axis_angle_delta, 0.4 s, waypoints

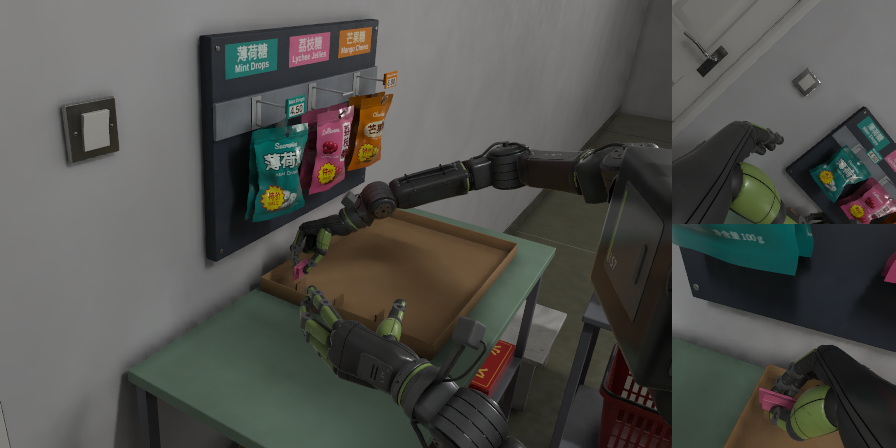R 628 -338 71, 24 43 -87, 93 -37 8, 7, tips 15 35 125, 24 57 126, 6 57 125, -10 41 59, -21 40 53. L 458 129 289, 23 -97 2, -97 -23 -10, 96, tips 15 12 123, 21 -106 124, 4 -106 125, -13 -107 122, -28 -104 102. Base. Camera 395 786 699, 13 -90 -41, -98 -17 6

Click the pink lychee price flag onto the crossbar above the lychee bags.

right position: -1.9 0.9 0.3; rotation: 0.44 0.64 -0.63 1.5; gripper: 0.0; thumb: 0.1 1.0 -0.3; index: -0.1 -0.5 -0.2; middle: 0.0 -0.4 -0.2; ring: -0.1 0.2 -0.3; little: 0.0 0.2 -0.2
left position: 0.0 0.0 0.0; rotation: 0.17 -0.98 0.04 0.1
base: 0.0 0.0 0.0
